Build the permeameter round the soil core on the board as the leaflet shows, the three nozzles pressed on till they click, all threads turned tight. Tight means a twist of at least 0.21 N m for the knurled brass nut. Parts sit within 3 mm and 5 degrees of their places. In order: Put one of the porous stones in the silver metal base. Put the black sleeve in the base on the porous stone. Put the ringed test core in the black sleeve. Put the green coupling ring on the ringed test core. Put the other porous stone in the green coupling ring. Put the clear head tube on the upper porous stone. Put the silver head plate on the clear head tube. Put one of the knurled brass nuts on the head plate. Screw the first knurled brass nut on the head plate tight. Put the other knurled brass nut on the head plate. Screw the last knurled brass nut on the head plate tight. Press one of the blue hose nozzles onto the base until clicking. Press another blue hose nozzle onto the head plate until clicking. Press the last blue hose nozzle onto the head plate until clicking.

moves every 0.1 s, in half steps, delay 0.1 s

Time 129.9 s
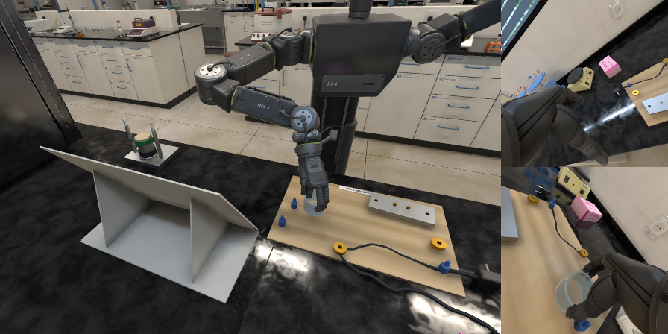C537 R535616370500600500513500401054t513503605i520570605m506570605r492534549l482534544e468561434 L644548374500600500510500599081t513510603i518411604m503410605r489410602l476412586e698511453

R376416570500514500500t502520499m499491499r500501499l500501499
R363424576500516500500
R355432579502516500500
R356434581502516500500
R356434581502518502500t500520499r499501499
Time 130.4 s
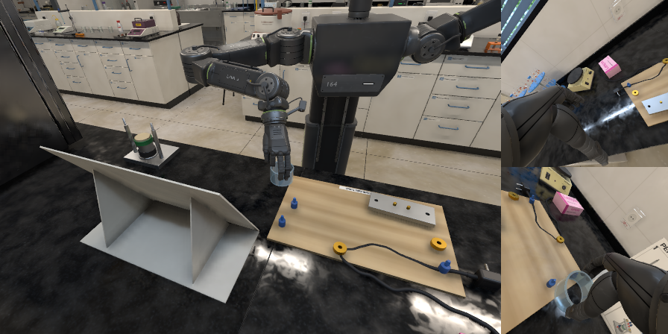C537 R512600382500600499503499400054t513503605i520570605m505570605r492535548l482535543e455553459 L644548374500600500510500599081t513510603i518411604m503410605r489410602l476412586e699511452

R354434584500518502500
R354436584500520502500
R352440584500520500500e512494642
R350444584502520500500e518502631
R350452584502520500500e526508617
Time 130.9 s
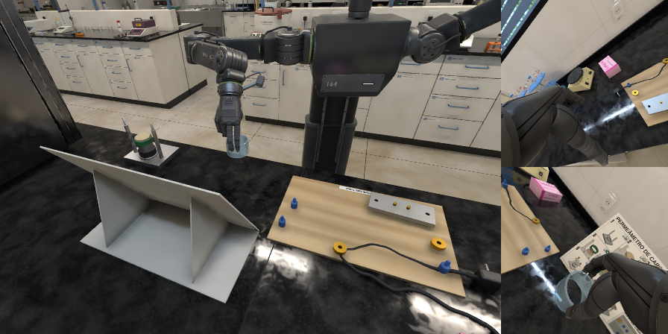C537 R483587398500600499491499400054t513503605i520570605m505570605r491536547l482535543e453549490 L644548374500600500510500599081t513510603i518411604m503410605r489410602l476412586e698511452

R348458585502520500500e528508603
R346468587500520500500e532508590
R344474587500520502500e529506576
R344478587500520502500e526506558
R344482587500518502500e522508545
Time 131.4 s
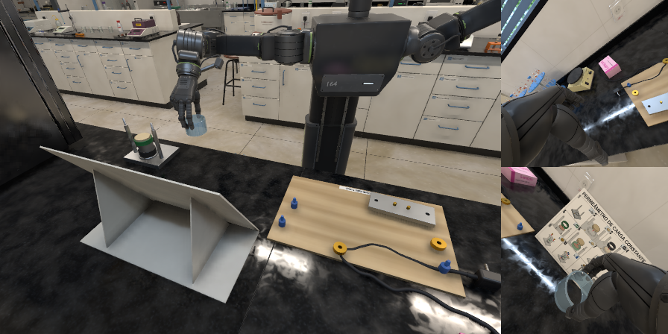C537 R452579415500600500478500403054t513503605i520570605m505570605r491536547l482535543e459550511 L644548374500600500510500599081t513510603i518411604m503410605r489410602l476412586e698511452

R345484589500518502500e515508530
R345486589500516502500e509508517
R346490587500514502500
R354496584500512502500
R371520575500510502500
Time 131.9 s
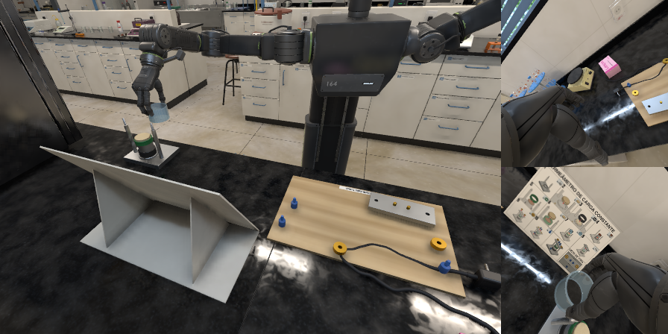C537 R422576432500600500467500406054t513503605i520570605m505570605r491536547l482535543e462552517 L644548374500600500510500599081t513510603i518411604m503410605r489410602l476412586e698511452

R395546561500508502500
R424576543
R450592529
R473586519
R488568510
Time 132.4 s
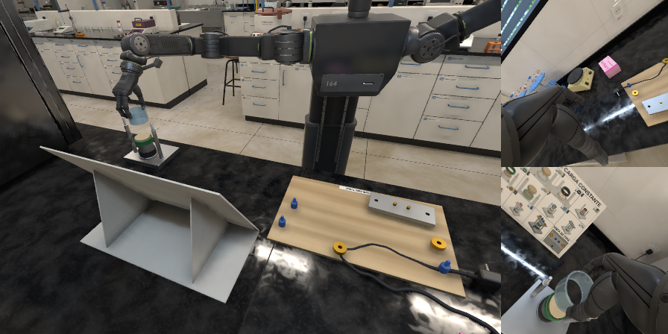C537 R401586443501600499462500407054t513503605i520570605m505570605r491536547l482535543e461553516 L644548374500600500510500599081t513510603i518411604m503410605r489410602l476412586e698511452

R497540507
hold
R502504502
hold
hold
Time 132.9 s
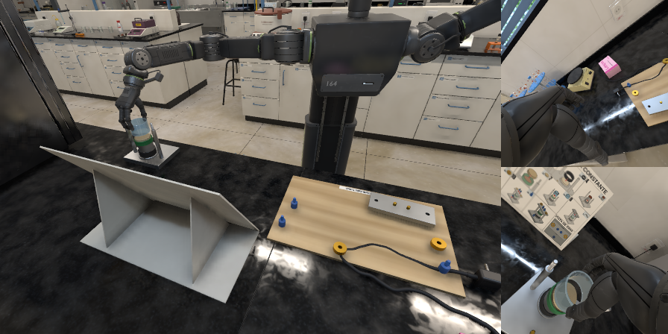C537 R399595444500600500462500407054t513503605i520570605m505570605r491536547l482535543e461554516 L644548374500600500510500599081t513510603i518411604m503410605r489410602l476412586e698511452

hold
hold
R504498501
Rt499520499m501492499
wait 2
R502506502
R500514502t502519498
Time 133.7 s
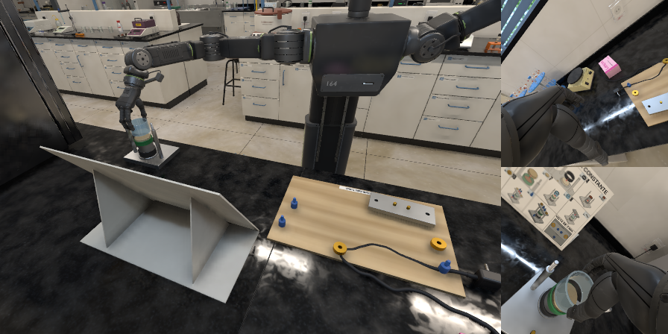C537 R400595444500600500462500407054t511503605i520570605m506570606r491536547l482535543e461554516 L644548374500600500510500599081t513510603i518411604m503410605r489410602l476412586e698511452

R500520502
R500522502
R502520502
R502518502
Rt503519499i498490499m500491498
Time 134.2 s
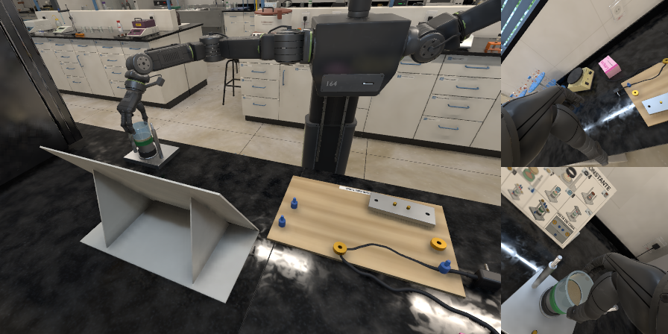C537 R399599444500600500462500407054t512503604i520570605m506570606r491536547l482535543e461555516 L644548374500600500510500599081t513510603i518411604m503410605r489410602l476412586e698511452

hold
hold
hold
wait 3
Rt500510500i500495500m500496499
R502496502t499500500i500499500m500499500
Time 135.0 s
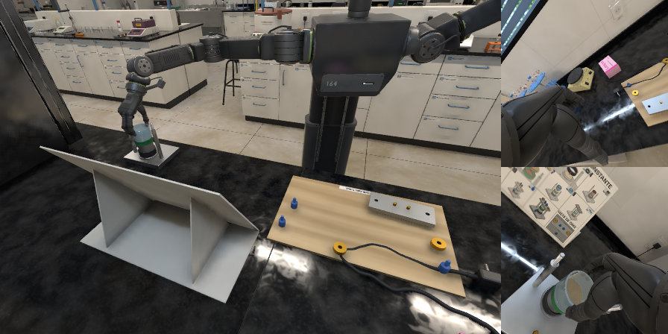C537 R400600444500600500462500407054t513503604i519570605m506570605r491536547l482535543e461555516 L644548374500600500510500599081t513510603i518411604m503410605r489410602l476412586e698511452

Rt500499500i500501500m500501500
R502492500t500499500i500502500m500502500e500508498
R504476499t500499500i500503500m500503500
R508454499t500498500i500503500m500503500
R521428492494502501500t500493500i500509500m500510500r500500502l500499503
